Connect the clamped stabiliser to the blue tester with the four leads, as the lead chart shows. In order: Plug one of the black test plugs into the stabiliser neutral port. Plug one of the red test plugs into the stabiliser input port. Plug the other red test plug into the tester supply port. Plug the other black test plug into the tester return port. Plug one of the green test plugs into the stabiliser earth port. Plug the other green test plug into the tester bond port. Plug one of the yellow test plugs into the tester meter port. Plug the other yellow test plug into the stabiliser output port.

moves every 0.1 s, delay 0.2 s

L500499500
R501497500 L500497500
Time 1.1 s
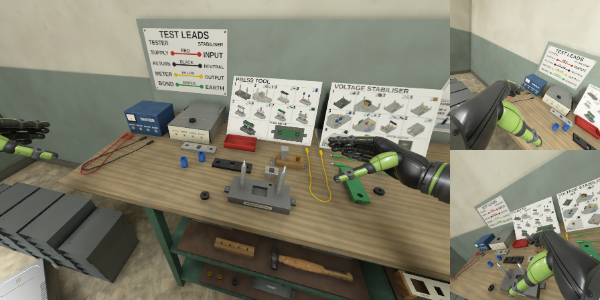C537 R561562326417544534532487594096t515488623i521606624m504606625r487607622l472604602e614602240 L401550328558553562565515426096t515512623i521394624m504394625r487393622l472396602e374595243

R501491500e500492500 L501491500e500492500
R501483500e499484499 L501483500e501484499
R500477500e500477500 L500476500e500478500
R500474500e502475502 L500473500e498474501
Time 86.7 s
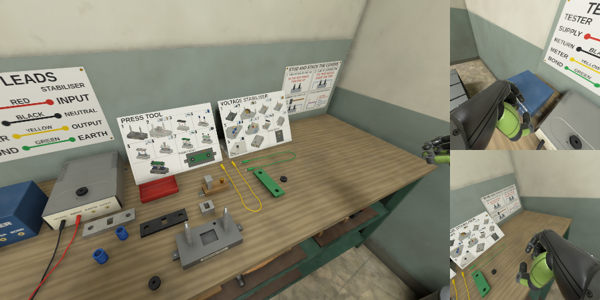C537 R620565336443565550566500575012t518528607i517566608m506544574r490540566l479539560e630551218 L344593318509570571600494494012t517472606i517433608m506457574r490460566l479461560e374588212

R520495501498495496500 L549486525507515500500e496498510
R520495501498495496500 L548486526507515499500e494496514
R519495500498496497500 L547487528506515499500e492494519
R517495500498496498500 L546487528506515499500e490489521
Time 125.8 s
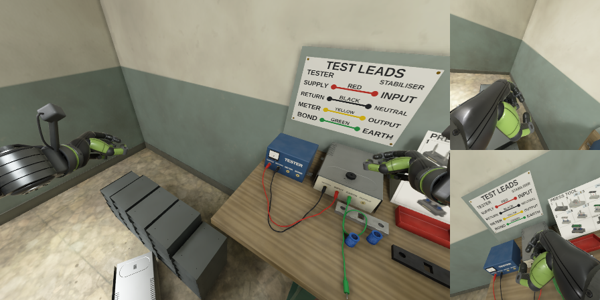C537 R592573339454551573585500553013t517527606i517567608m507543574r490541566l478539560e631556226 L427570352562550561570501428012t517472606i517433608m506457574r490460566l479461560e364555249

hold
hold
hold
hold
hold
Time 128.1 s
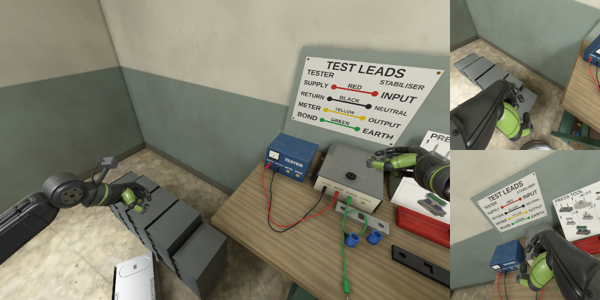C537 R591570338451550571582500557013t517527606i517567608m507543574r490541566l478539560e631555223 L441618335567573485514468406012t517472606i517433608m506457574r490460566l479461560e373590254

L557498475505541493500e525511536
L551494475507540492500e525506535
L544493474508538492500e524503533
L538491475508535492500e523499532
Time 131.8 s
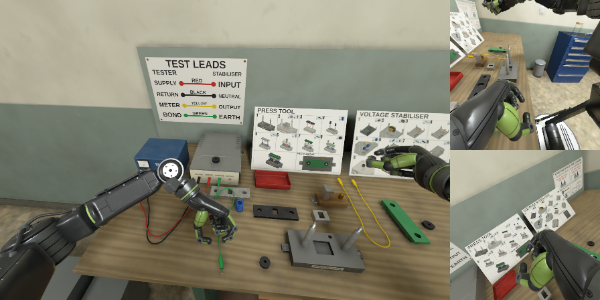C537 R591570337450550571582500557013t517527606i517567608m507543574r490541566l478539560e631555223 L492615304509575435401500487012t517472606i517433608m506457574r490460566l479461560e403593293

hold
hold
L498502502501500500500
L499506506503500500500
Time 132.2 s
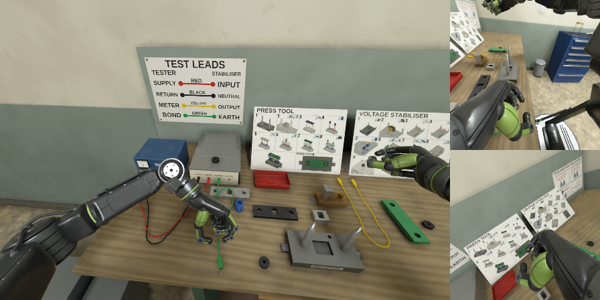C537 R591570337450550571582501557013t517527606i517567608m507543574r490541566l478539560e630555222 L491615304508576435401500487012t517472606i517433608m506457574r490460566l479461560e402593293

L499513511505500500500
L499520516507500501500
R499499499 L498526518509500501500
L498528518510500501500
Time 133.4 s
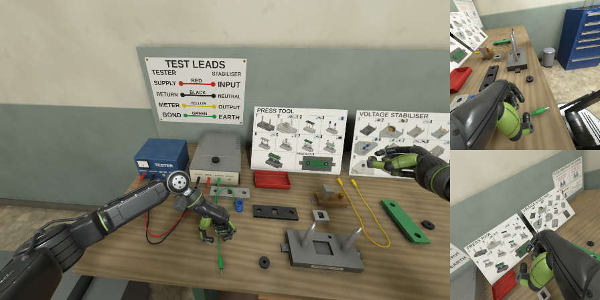C537 R591570337450550571582500557013t517527606i517567608m507543574r490541566l478539560e630555222 L491635315506587452401500487012t517472606i517433608m506457574r490460566l479461560e405598292

hold
L500502497
L501506493
L502512488500499500500
L503516485
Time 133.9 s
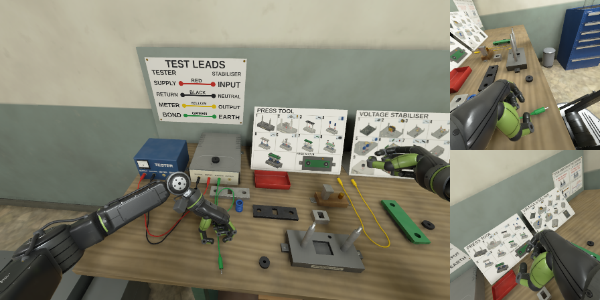C537 R591570337450550571582501557013t517527606i517567608m507543574r490541566l478539560e630555222 L492636314506588452401500487012t517472606i517433608m506457574r490460566l479461560e405598291

L503518484500499500500
L502516486
L501514491500499499500
L500511496
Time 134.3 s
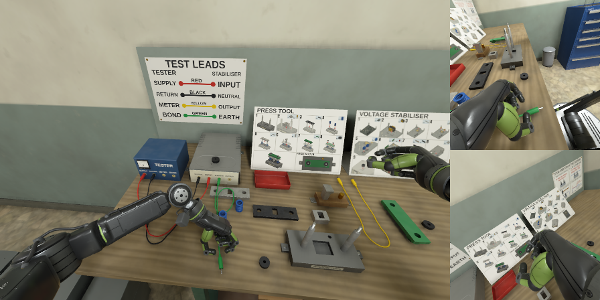C537 R591570337450550571582500557013t517527606i517567608m507543574r490541566l478539560e630555222 L493643309507587452401500486012t517472606i517433608m506457574r490460566l479461560e404601288

L500509498500500500500
L500508499
L499505499
L499502499
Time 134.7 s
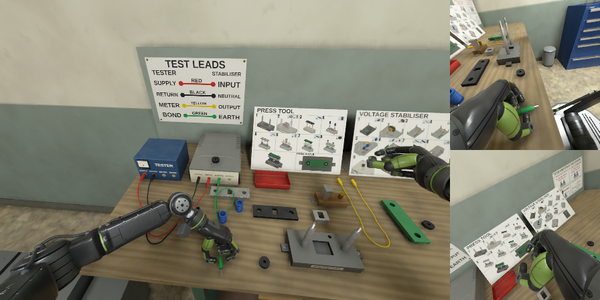C537 R591570337450550571582500557013t517527606i517567608m507543574r490541566l478539560e630555223 L494648307507587452401500485012t517472606i517433608m506457574r490460566l479461560e405604286

L499501499
Lt500501500
hold
Lt500501501
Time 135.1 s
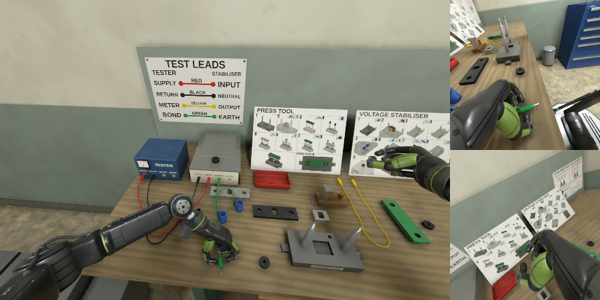C537 R591570337450550571582500557013t517527606i517567608m507543574r490541566l478539560e630555223 L494650307507587452401500485012t517472606i517433608m506457574r490460566l479461560e405604286

hold
hold
hold
Lt500496500i501505500
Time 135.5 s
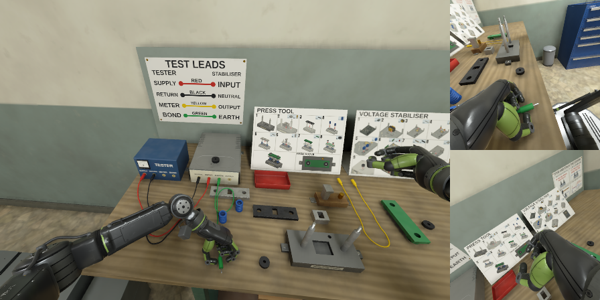C537 R591570338450550571582501557013t517527606i517567608m507543574r490541566l478539560e630555223 L494650307507587452401500485013t517473606i517433608m506457574r490460566l479461560e405604286

hold
Lt500496500i501505500
Li500505500
Lt499498500i500505500
Lt499498500i500505500
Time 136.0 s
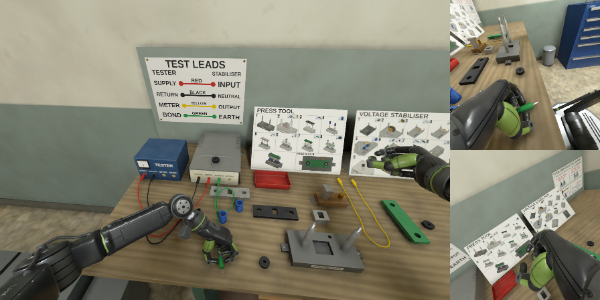C537 R591570338450550571582500557013t517527606i517567608m507543574r490541566l478539560e630555223 L494650307507587452401500485006t518469606i518439608m506457574r490460566l479461560e405604286

Lt500497500i501505500
Lt500498499i501503499m500500499
Lt500493497i501507496m500500497r500500497l500500498
Lt501488495i502511494l501500497
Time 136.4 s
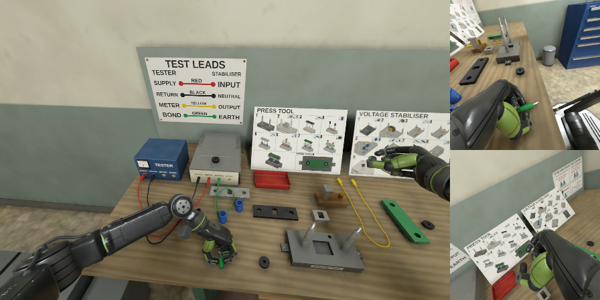C537 R591570338450550571582501557013t517527606i517567608m507543574r490541566l478539560e630555223 L494650307507587452401500485003t518467606i519443608m506457574r490460566l479461560e405604286

Lt501489495m500500497r500500497
Lt501489495m500500497r500500497l501499497
Lm500500497r500500497
Lt501489495i500511494m500500497r500500497l500500498
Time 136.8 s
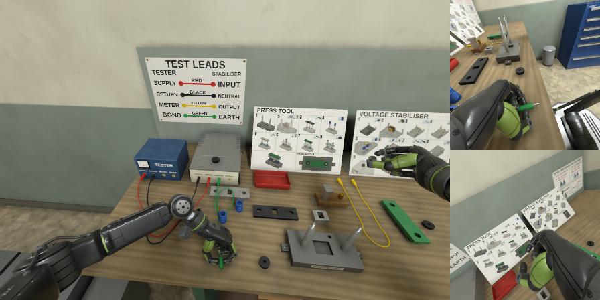C537 R591570338450550571582500557013t517527606i517567608m507543574r490541566l478539560e630555223 L494650307507587452401500485001t518466606i521444608m506457571r490460563l479461557e405605286

Lm500500497r500500497l500500498
hold
Lm500500497r500499498l500499498
hold
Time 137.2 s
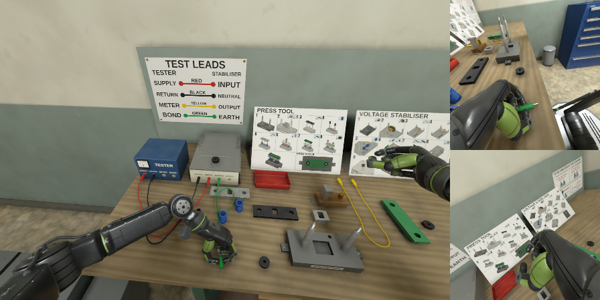C537 R591570338450550571582500557013t517527606i517567608m507543574r490541566l478539560e630555223 L494650307507587452401500485000t518466606i519444608m506456567r490460559l479460554e405605286

hold
Lm500499498r500499498l500499499
L499499500
L498496500
L497490500499498500500t501490496i502510495r499498499l500500499
L493482502498494500500t501494497i501507496m500499500e490491501
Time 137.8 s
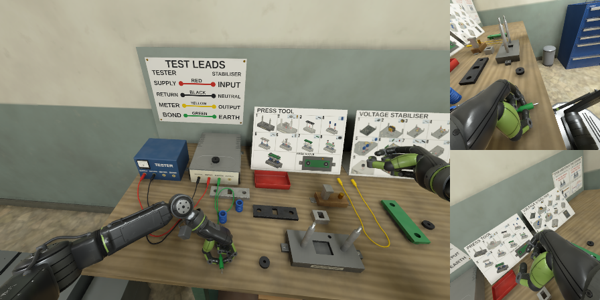C537 R591570338450550571582501557013t517527606i517567608m507543574r490541566l478539560e630555223 L494650307507587452401500485001t518466606i519444608m506456563r490458556l478458551e405604286

L488474504496490500500t501495498i501505497e483487499
L484465506493485500500
L480459508491481499500i501506497
L476455509491478499500
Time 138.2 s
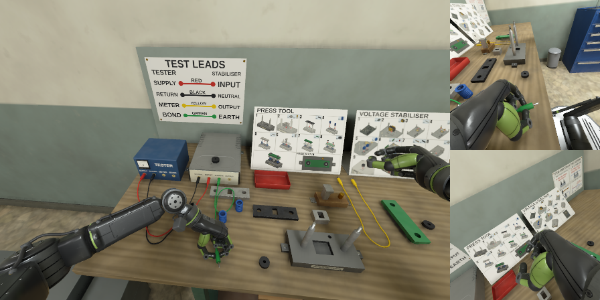C537 R591570337450550571582501557013t517527606i517567608m507543574r490541566l478539560e630555222 L490641308513585449403499474002t517466606i519443608m506455563r490457555l478458551e400601286

L474454510490475499500t501494497i501507496
L474455511491475498500
L474457514491474497500t501493497
L472458518492473497500t501494497
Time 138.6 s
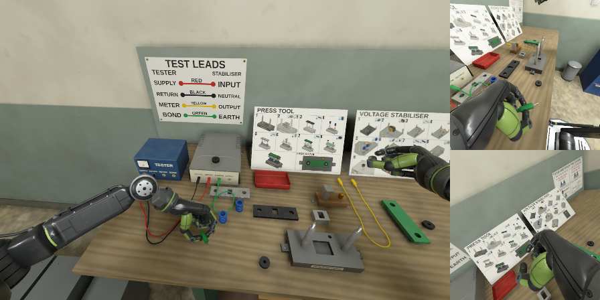C537 R591570337450550571582500557013t517527606i517567608m507543574r490541566l478539560e631555222 L480619313535577446421494439002t517466606i519444608m506455563r490457555l478458551e385590278

L469461521493474498500t501495498i501506497
L467464525493474497500
L467465526494474497500
L466465527495473497500
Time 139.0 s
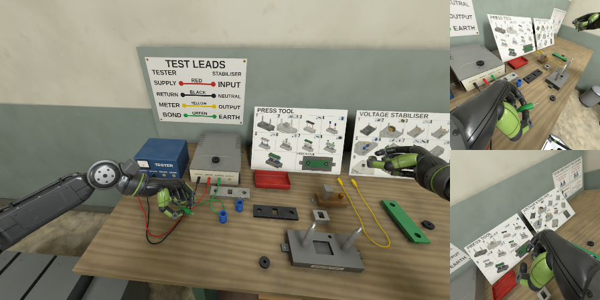C537 R591570338450550571582500557013t517527606i517567608m507543574r490541566l478539560e631555223 L468601323559569457451488414002t517466606i519444608m506455563r490457555l478458551e374578270

L466464526496472498500
L466464525496472498500
L466465524496472499500
L467469523496472499500
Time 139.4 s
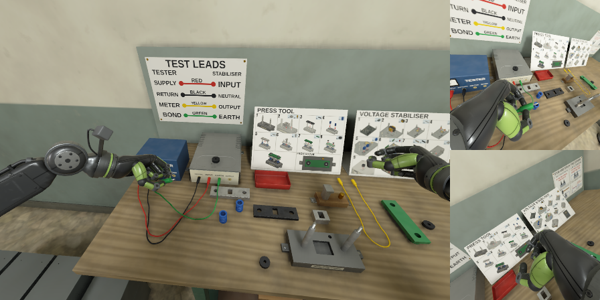C537 R591570338450550571582500557013t517527606i517567608m507543574r490541566l478539560e631555223 L454586336574564481489483402002t518466606i519444608m506455563r490457555l478458551e369568263

L470478522496472500500t501494497
L474493522495472501500t501493496i501507496
L478511521495472501500t501492496i502508496
L482529521495472502500t501491496i502509495e503505507
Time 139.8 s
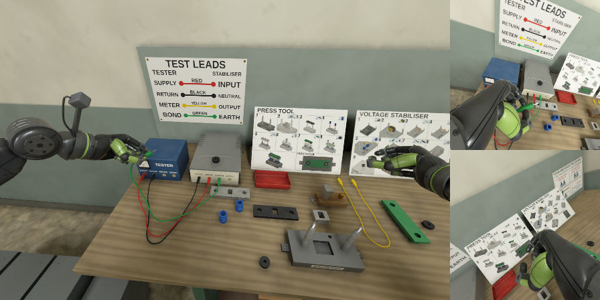C537 R591570338450550571582500557013t517527606i517567608m507543574r490541566l478539560e631555223 L442577346577564506526478406002t518466606i519444608m506455563r490457555l478458551e367564261

L487542519493471503500t501490495i502510494
L490548517492470503500t501489494i501511493
L494553515492471502500
L499552514492472502500t502489495i502511494
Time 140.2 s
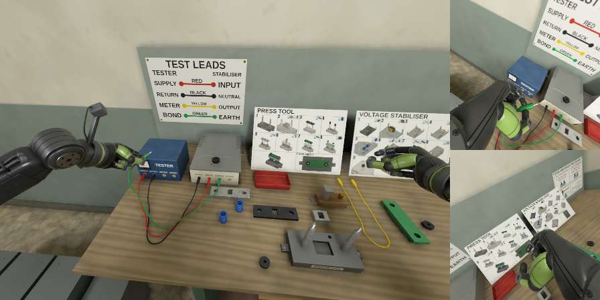C537 R591570338450550571582500557013t517527606i517567608m507543574r490541566l478539560e631555223 L434590357567567531563471428002t517466606i519444608m506455563r490457555l478458551e369566265

L504552514491474502500
L509553515490477502500
L511552515489481501500e534527531
L511549516490485501500e533521527
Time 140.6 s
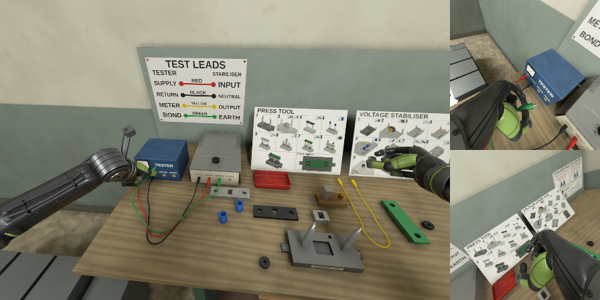C537 R591570338451550571582500557013t517527606i517567608m507543574r490541566l478539560e631555223 L433613365549574546586466463001t517466606i521444608m506455563r490457555l478458551e378579276

L510543515492489501500
L507534513494493500500
L504525510496495500500
L502514506498497500500
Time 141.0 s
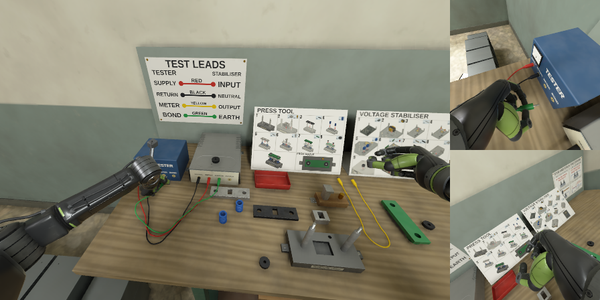C537 R591570337451550571582500557013t517527606i517567608m507543574r490541566l478539560e631555222 L437633372539580545592463486001t517466606i521444608m506455563r490457555l478458551e392589287

L501506503t502490495
L500502501t501493497i498507497
L500501500t501495497i498506497
L500500500
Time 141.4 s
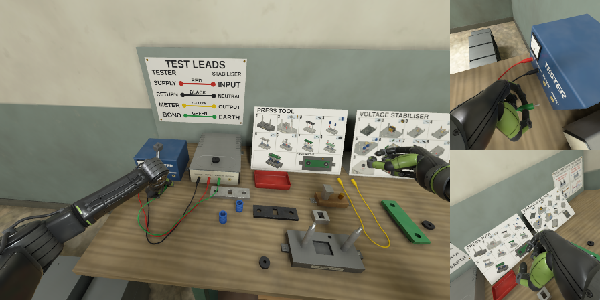C537 R591570337450550571582500557013t517527606i517567608m507543574r490541566l478539560e631555222 L437639375538581544592462491001t517466606i521444608m506455563r490457555l478458551e397592290

hold
Lt501494498
hold
hold
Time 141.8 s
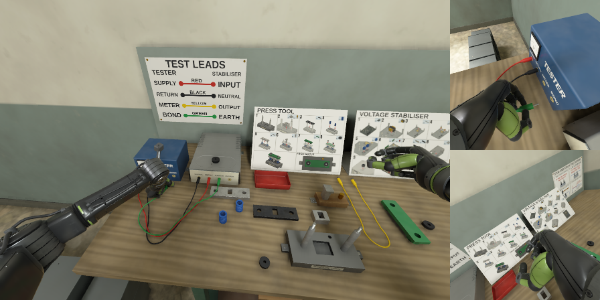C537 R591570337450550571582500557013t517527606i517567608m507543574r490541566l478539560e631555222 L438640375538581544592462490002t517466606i518444609m506455563r490457555l478458551e398592290

hold
hold
hold
hold
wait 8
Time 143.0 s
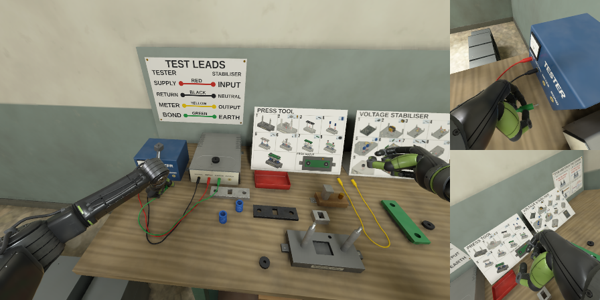C537 R591570337450550571582500557013t517527606i517567608m507543574r490541566l478539560e631555222 L438640375538581544592462490002t516466607i518444609m506455563r490457555l478458551e398592290

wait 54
L500501502498497500500
L502503506496494500500
L503504510496492501500
L503504512496492501500
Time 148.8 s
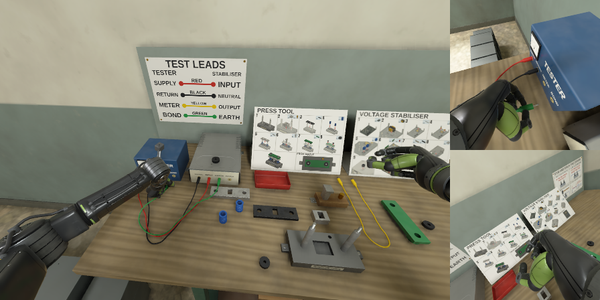C537 R591570337451550571582500557013t517527606i517567608m507543574r490541566l478539560e631555222 L438640376537582543592462494002t516466607i518444609m506455563r490457555l478458551e399592291

L503503512497494500500
L501500510
L500499508
L499498507
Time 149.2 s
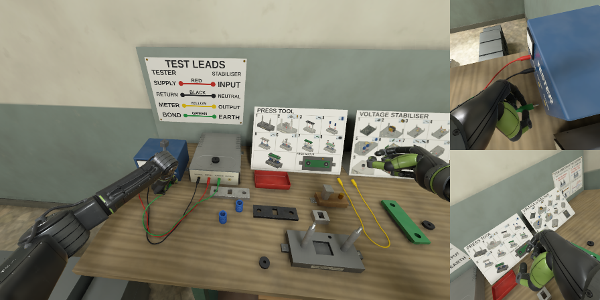C537 R591570337450550571582501557013t517527606i517567608m507543574r490541566l478539560e630555222 L439642381532585542593463505002t516466607i518444609m506455563r490457555l478458551e407592296

L500499506
L500499506
L500499504
L500499503
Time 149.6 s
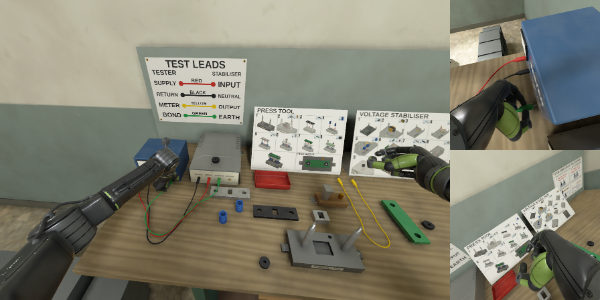C537 R591570337450550571582500557013t517527606i517567608m507543574r490541566l478539560e631555222 L439642385532585542593463505002t516466607i518444609m506455563r490457555l478458551e410591299

Lt502493497i501508496
Lt503492496i502509495
Lt503490496
Lt502489495i502510494
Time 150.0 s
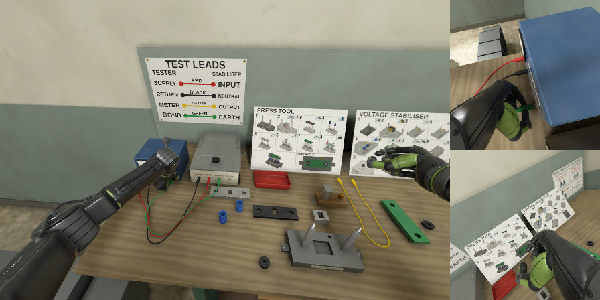C537 R591570337450550571582500557013t517527606i517567608m507543574r490541566l478539560e631555223 L439643386532585542593463505002t516466607i518444609m506455563r490457555l478458551e412591300

Lt503486493i503514492r500500501l501500501
Lt504479487i504520486m500501501
Lt505475483i505523482
hold
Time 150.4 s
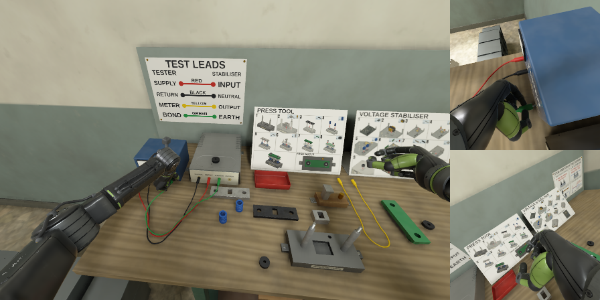C537 R591570337450550571582500557013t517527606i517567608m507543574r490541566l478539560e631555223 L439643386532585543593463505001t516466606i519444608m506455563r490457556l478458551e412591300

L499498502i505523482m500500499r500500499
L500498503
hold
L500498502
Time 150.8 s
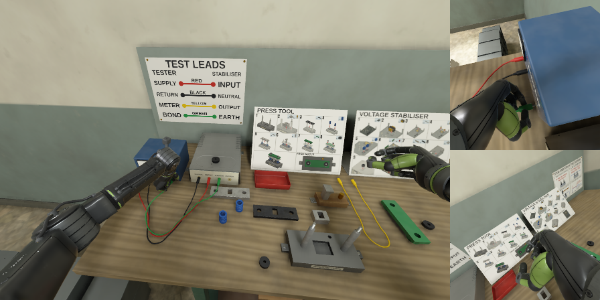C537 R591570337450550571582500557013t517527606i517567608m507543574r490541566l478539560e631555223 L439643386532585542593463505000t515465606i519444608m506455563r490457556l478458551e412591300

hold
hold
L499498501
hold
hold
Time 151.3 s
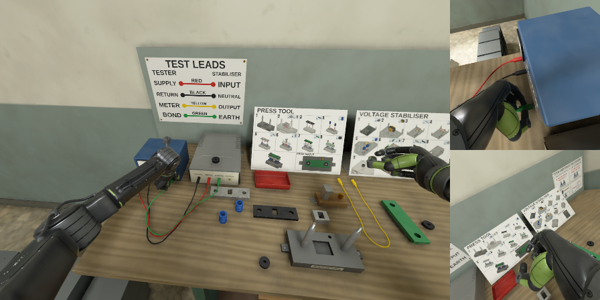C537 R591570337450550571582500557013t517527606i517567608m507543574r490541566l478539560e631555222 L440643387532585542593463505000t515465606i519444608m506455562r490457556l478458551e413591300

hold
L500498502
L500498503
L500497504
L500497505
L501497507
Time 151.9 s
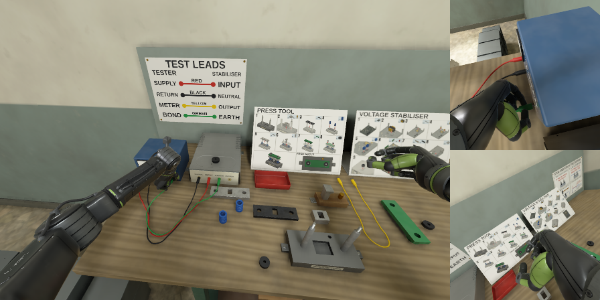C537 R591570337450550571582500557013t517527606i517567608m507543574r490541566l478539560e631555223 L439643387532585542593463505000t515465606i519444608m506455562r490457556l478458551e413591300

L501497508
L502497508
hold
L501496505
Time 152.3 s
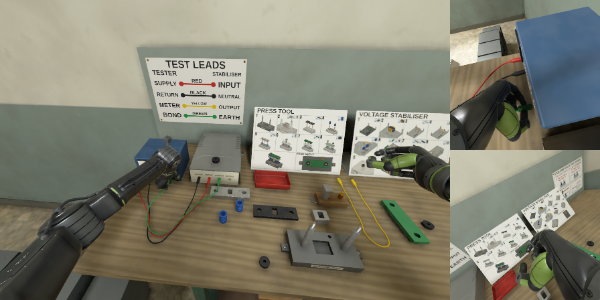C537 R591570338450550571582500557013t517527606i517567608m507543574r490541566l478539560e631555223 L439643388531585542593463506000t514464606i519444608m506455562r490457556l478458551e414591302

L501496505
hold
L501497506
hold
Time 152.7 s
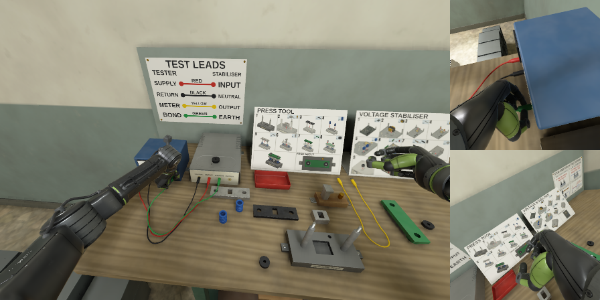C537 R591570338450550571582500557013t517527606i517567608m507543574r490541566l478539560e631555223 L440643389531585542593463506000t514464606i519444608m506455562r490457556l478458551e415590302

hold
hold
L501497502
L500497499e495497500
L500498497
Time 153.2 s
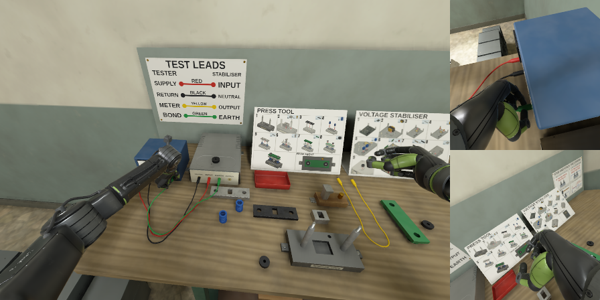C537 R591570338450549571582500557013t517527606i517567608m507543574r490541566l478539560e631555223 L440643389531585542593463506000t514464606i519444608m506455562r490457556l478458551e415590302

L500498495
hold
Lt505477485i505522484l500500499
Lt505475483i505524482
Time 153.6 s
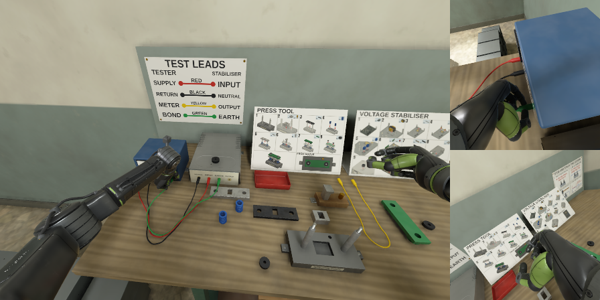C537 R591570337450550571582501557013t517527606i517567608m507543574r490541566l478539560e631555222 L440643387532585543593463505000t516465606i519444608m506455562r490457556l478458551e413590300

hold
L500498498
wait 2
L499499498
Lt505475482
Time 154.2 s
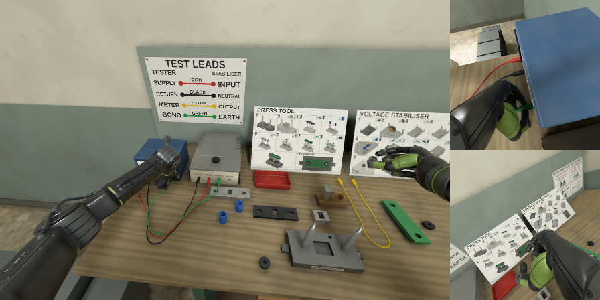C537 R591570337450550571582500557013t517527606i517567608m507543574r490541566l478539560e631555221 L440642387532585542593463505000t516465607i519444609m506455562r490457556l478458550e413590300

Lt504479487i504519486m500500502r500501502l500500501
Lt503492495i501505495m500501506r500503503l501501503
Lt502505500i499492499m500503508r500502508l501501505
Lt501509501i498489499m500501508r500501505l501502507
Lt501510502i498489500r500500503
L499499499t500505500i499495500m500499504r500500503l500501504
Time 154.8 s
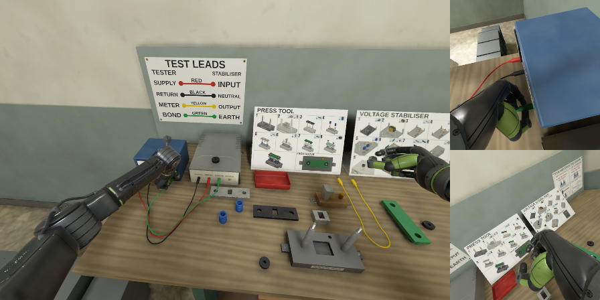C537 R591570337450550571582500557013t517527606i517567608m507543574r490541566l478539560e630555222 L440642388532585542593463505001t517466606i519442608m506457568r490460560l478460553e413590300

Lt500500499
Li500501500
Lr500500502
Lr500500502
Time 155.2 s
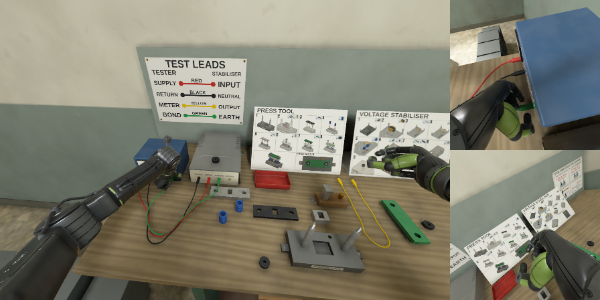C537 R591570337450550571582500557013t517527606i517567608m507543574r490541566l478539560e630555222 L440642388532585543593463505014t517473607i517432607m506457574r490460565l478461560e413590301

L499498498i500501500r500500502
L498497496
L498494494
L498490493
L497483489r500500499
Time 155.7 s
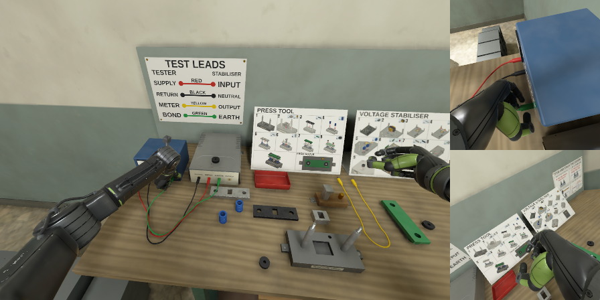C537 R591570337450550571582501557013t517527606i517567608m507543574r490541566l478539560e630555222 L439642387532585543593463505013t517473606i517433607m506457575r490460567l478461560e411590300

L495476484501499501500
L489470480504497502500
L483466477507495502500
L475466477509493504500
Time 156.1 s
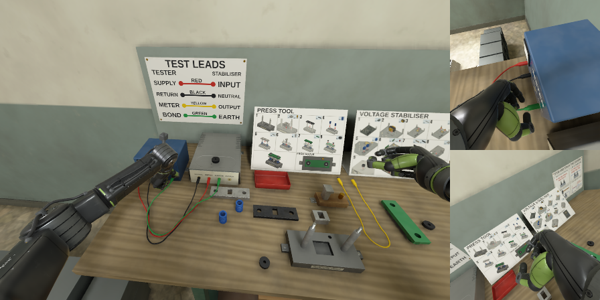C537 R591570337450550571582501557013t517527606i517567608m507543574r490541566l478539560e630555222 L438635382531585543593463505012t517473606i517433607m506457575r490460566l478461560e407589298

L468466479511491505500e471489483
L464466479512490506500e471488482
L462467480512489507500e474488482
L461467480512489508500
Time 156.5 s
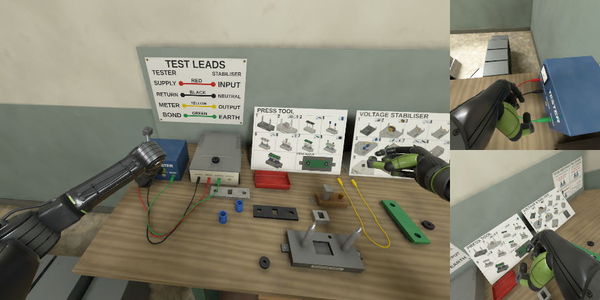C537 R591570337450550571582500557013t517527606i517567608m507543574r490541566l478539560e631555222 L428620374521579557594468510013t517473606i517433607m506457575r490460566l478461560e395586291

L461466480511490508500
L461467480508490508500
L460467481506491507500
L460467482504491507500
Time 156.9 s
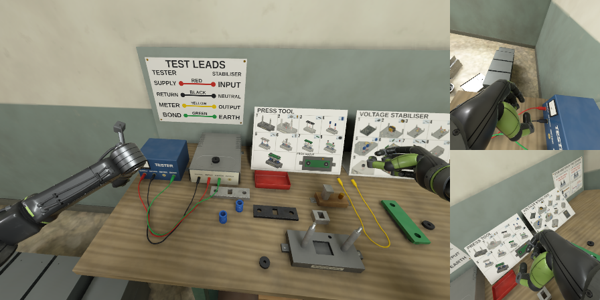C537 R591570337450550571582500557013t517527606i517567608m507543574r490541566l478539560e631555222 L411605366502569572595476520013t517473606i517433607m506457575r490460566l478461560e384581283

L460467481502492507500
L460466481500493506500e484478482
L460465481498493505500
L459465481496492505500
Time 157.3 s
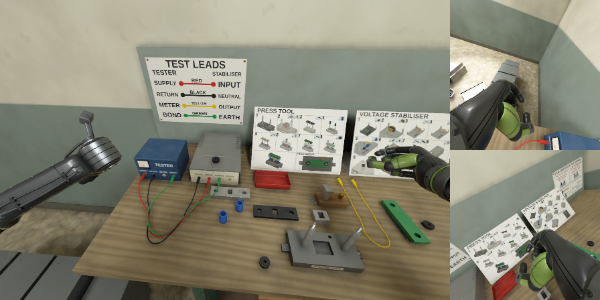C537 R591570337450550571582500557013t517527606i517567608m507543574r490541566l478539560e631555222 L393591358485563576594484531013t517473606i517433607m506457575r490460566l478461560e376574275

L460466482495493504500
L461465483493494503500e492480488
L462466483492495502500e492474488
L465469484492495500500e493475488
